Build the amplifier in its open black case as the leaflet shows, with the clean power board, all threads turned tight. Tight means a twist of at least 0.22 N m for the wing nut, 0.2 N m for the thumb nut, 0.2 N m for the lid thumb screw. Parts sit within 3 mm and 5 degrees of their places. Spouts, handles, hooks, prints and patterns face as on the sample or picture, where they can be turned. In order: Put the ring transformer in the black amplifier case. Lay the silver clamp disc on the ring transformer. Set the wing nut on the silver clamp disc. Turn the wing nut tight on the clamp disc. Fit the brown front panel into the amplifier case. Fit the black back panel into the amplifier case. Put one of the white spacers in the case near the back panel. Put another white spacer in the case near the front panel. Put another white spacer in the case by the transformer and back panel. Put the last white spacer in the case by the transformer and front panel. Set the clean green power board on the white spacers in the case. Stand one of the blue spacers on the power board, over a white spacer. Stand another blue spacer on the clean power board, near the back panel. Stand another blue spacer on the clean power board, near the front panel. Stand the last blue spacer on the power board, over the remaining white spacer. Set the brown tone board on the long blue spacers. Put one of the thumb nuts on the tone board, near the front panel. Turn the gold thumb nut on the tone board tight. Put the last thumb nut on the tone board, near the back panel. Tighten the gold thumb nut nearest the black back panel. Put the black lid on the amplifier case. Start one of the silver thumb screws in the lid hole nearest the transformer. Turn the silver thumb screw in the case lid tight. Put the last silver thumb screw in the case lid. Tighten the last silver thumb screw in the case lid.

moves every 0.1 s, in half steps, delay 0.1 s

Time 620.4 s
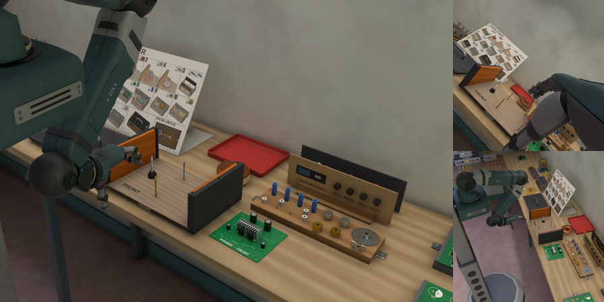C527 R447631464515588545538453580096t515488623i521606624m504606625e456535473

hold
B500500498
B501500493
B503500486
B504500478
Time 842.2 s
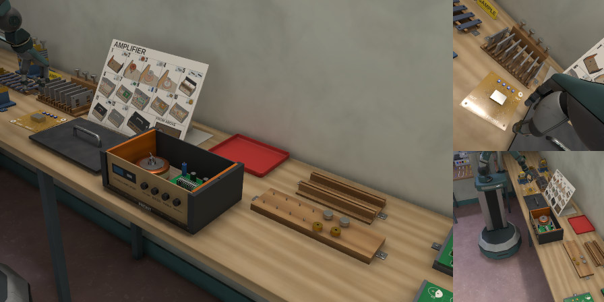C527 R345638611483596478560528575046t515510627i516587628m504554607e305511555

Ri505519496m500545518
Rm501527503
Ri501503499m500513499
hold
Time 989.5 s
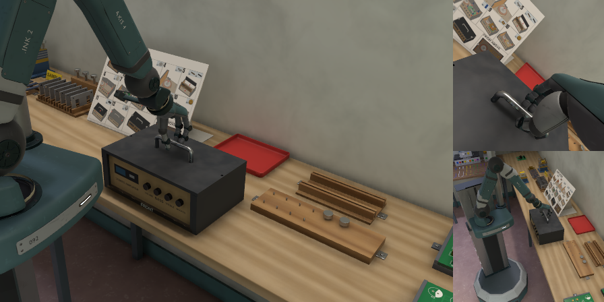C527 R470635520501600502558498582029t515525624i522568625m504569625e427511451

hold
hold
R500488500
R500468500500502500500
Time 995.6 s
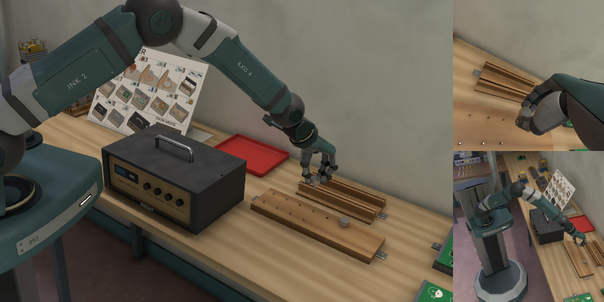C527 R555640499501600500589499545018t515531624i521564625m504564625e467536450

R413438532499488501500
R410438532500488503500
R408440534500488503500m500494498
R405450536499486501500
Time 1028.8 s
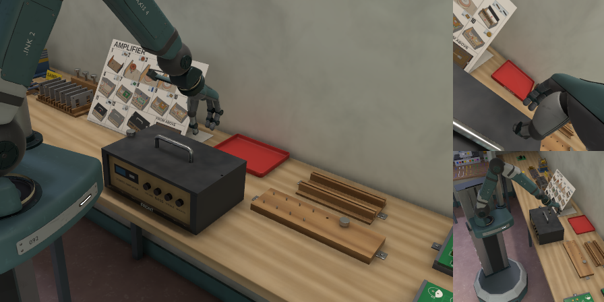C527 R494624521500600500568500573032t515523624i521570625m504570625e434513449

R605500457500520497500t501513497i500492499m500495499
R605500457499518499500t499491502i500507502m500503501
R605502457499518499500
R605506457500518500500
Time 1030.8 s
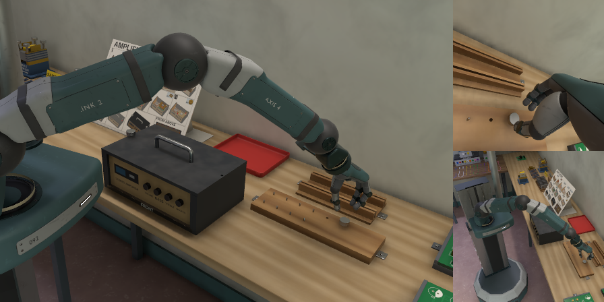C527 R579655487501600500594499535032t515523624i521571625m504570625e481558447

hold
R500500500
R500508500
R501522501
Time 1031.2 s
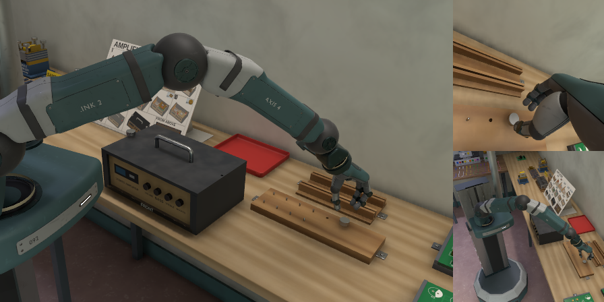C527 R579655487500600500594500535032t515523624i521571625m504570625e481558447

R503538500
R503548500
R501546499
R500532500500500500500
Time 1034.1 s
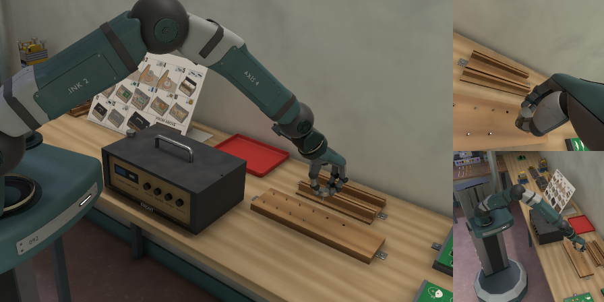C527 R559644490500600500592500540018t515530624i521563625m504564625e468536447

R396468512500490500500i499493498
R398468513499490501500
R398468513500490503500
R398468513500488503500
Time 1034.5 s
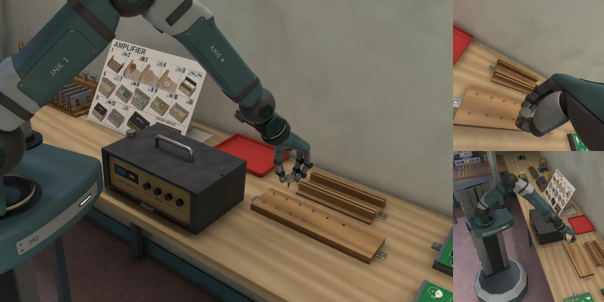C527 R538637492501600500589499546018t515530624i521563625m504564625e455523446

R396472515499488501500
R396478515499486501500
R398486513499486501500
R403490514500486503500
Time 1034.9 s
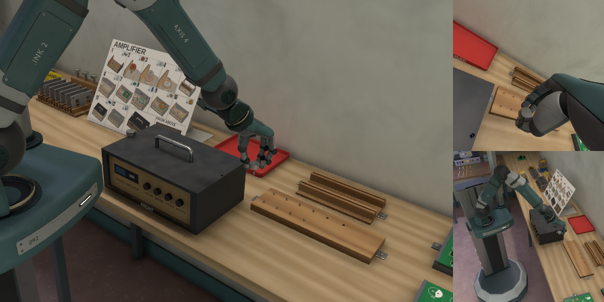C527 R516632495501600500584500554018t515530624i521563625m504564625e442514443

R427494510500490503500
R453498508501494501500
R479500506
R493500504500498500500t500507499i500496499m500497499
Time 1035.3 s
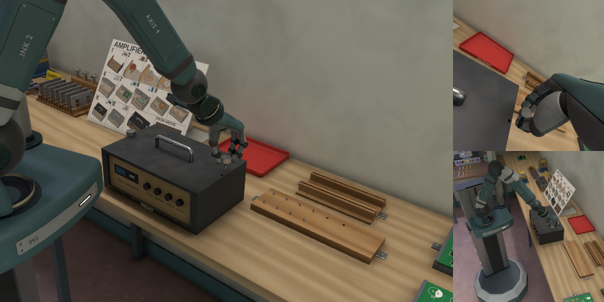C527 R503631497500600500580500559018t515530624i521563625m504564625e436511442

hold
hold
R497514500499500501500
R496528498
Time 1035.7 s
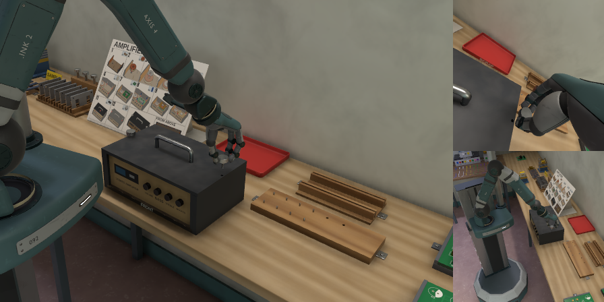C527 R502631497500600500580500560019t515530625i521563625m504564625e437511443

R497530500
R497522500500500500500
R499516499
R499514499
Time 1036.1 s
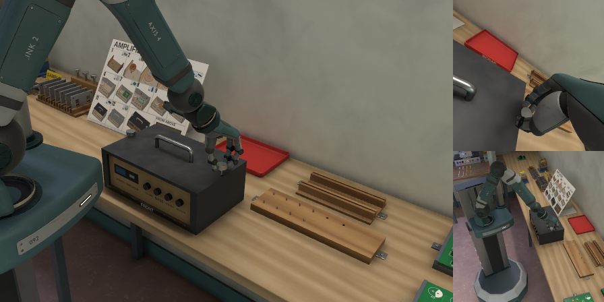C527 R502637497499600500580501560019t515530625i521563625m504564625e440513445

R500512500
R499508499
R499504499
hold
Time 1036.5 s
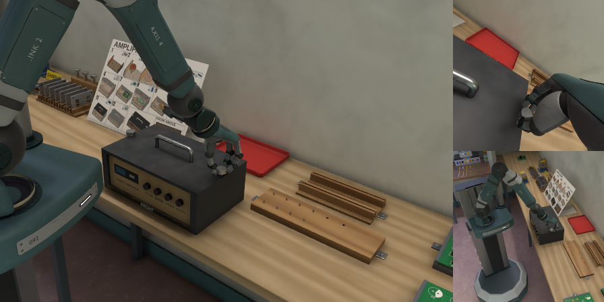C527 R502639497499600500580501560018t515531624i521563625m504564625e441514446

Rt501507498i500494499m500495499
Rt501508497i500494498
Rt501507498i500495499m500496499
Rt500502499i500499499m500499499
Rt500499501i500502500m500501500
Rt500497501i500504500m500504500
Rt500495500i500505500m500505500
hold
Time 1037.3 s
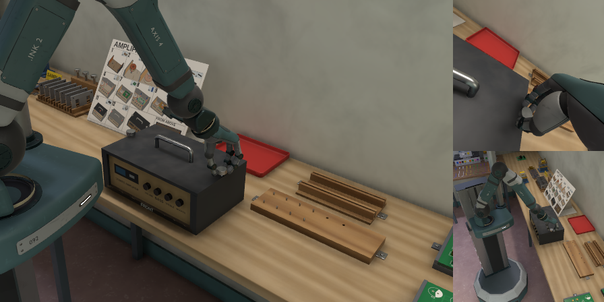C527 R501639497499600500580501560023t515529625i522566625m504567626e441514446

Rm500501500
hold
R496500504500498500500
R475502526500492500500
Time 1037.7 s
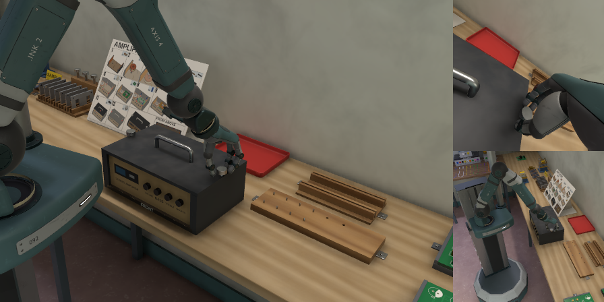C527 R501639497499600500580501560029t515525624i522569625m504569626e441514446

R458502540501486499500i500499500
R476502501501496499500
R512500448500512500500
R546500429500520500500
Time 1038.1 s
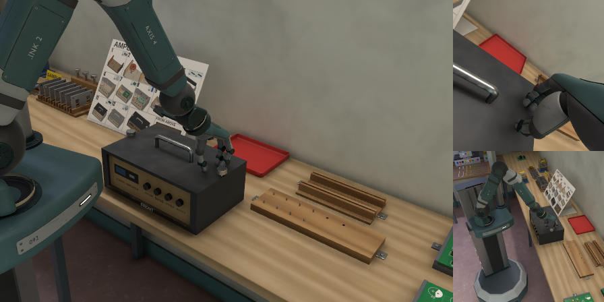C527 R497640499500600500578500563029t515525624i522568625m504570626e439513446

R561502443500518500500m500492498
R540502499499504501500i498494499
R502500555500490500500
R458500569500482500500m500500499
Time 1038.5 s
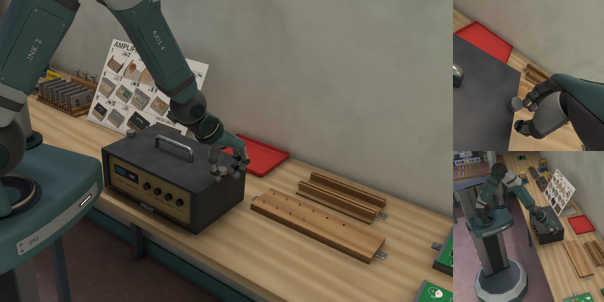C527 R505640494500600500582500558028t515525624i521568625m504568625e442515446

R433498546500482500500m500501500
R459498489500496500500m500501500
R505500441500512500500
R546500432500520500500
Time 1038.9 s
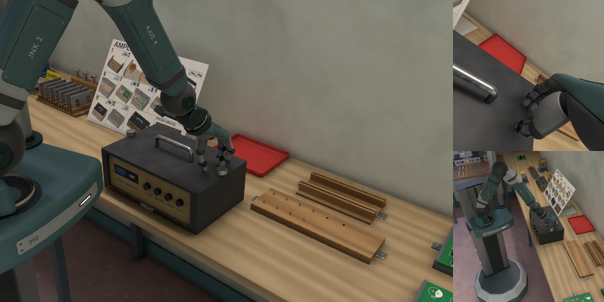C527 R497639498500600500578500563030t515525624i521568625m505571626e439513446

R561502446499518501500m499492498
R538502497500506500500m499493499
R502500555500490500500m500498500
R458500569500482500500
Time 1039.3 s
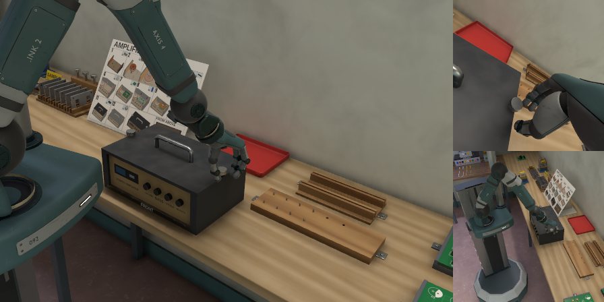C527 R505640494500600500582500558028t515525624i521568625m504568625e442515446

R435500544500482500500m500501500
R459500489500496500500t503504500
R503500442500512500500t501501500
R543500432500520500500
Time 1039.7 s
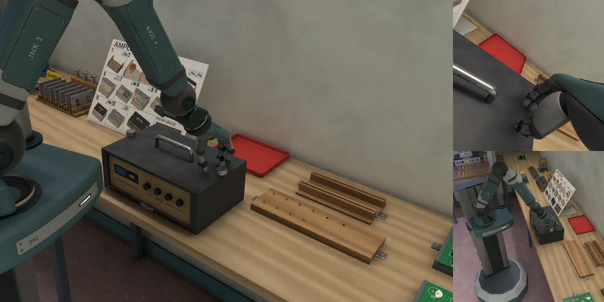C527 R497639498500600500578500563030t515525624i521568625m505571626e439513446

R561502446499518501500m499492498
R541502497499506501500m500493499
R502500555500490500500m500498500
R458500569499482499500m500500501
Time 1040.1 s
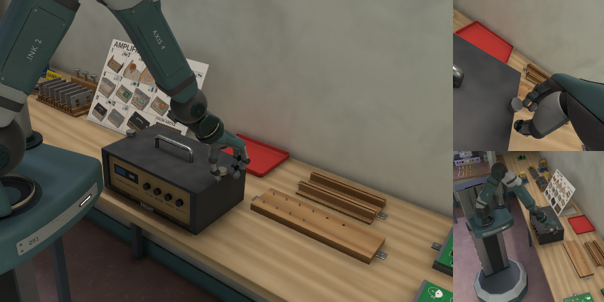C527 R505640494500600500582500558028t515525624i521568625m504568625e442515446

R435500544501482499500m500501500
R459500489500496500500t502504500
R503498442500512500500
R543500432500520500500t500501500
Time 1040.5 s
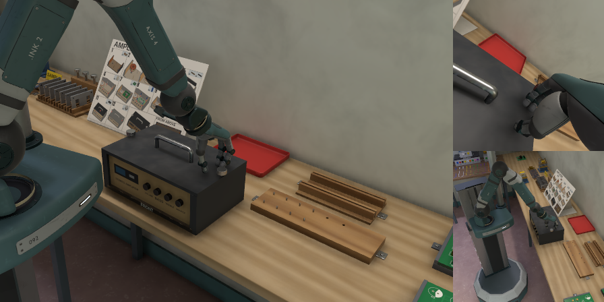C527 R497639498500600500577500563030t515525624i521568625m504570626e439513446

R561502446499520501500
R541502497499506501500m500494498
R502500555500490500500m500498500
R458502569499480499500m500499500
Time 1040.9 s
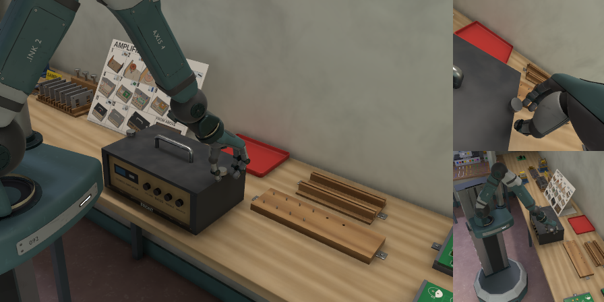C527 R505640494500600500582500558028t515526624i521568625m504568625e442515446

R435500544500482500500m500501500
R459500489500496500500
R503498442501512499500
R546500432500520500500
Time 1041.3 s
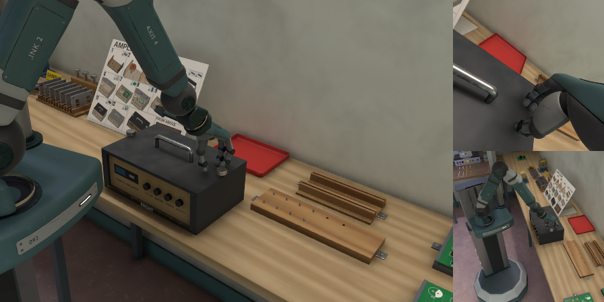C527 R497640498500600500577500563030t515525624i521568625m505571625e439513446

R561502446499520501500m499492499
R540502499499506501500m500493499
R502500555500490500500m500498500
R458500569499482499500
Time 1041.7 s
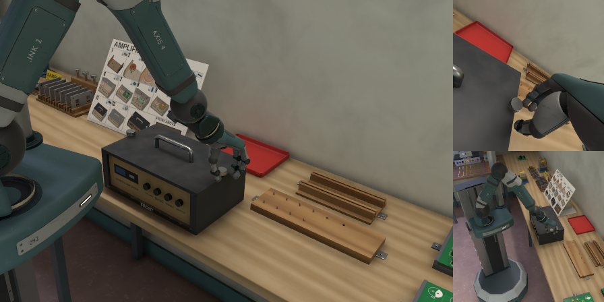C527 R505640494500600500582500558028t515525624i521568625m504568625e442515446

R433498546501482499500m500501500
R459500489500496500500
R503500442500512500500
R545500431500520500500
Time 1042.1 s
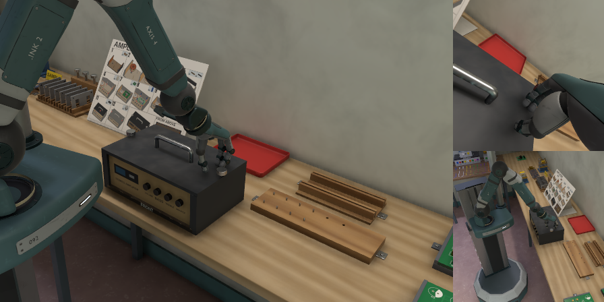C527 R497640498500600500577500563029t515525624i521568625m505570626e439513446

R563502439499520501500
R545502458499514501500m499494499
R522500482m500498500
hold
